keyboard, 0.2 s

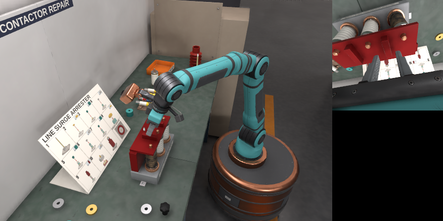R -66 653 749, -32 94 9, -28 0 -96, 36. Camera 878, -1 60 80, 100 1 0

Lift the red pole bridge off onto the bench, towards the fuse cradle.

> a7 f21 w2
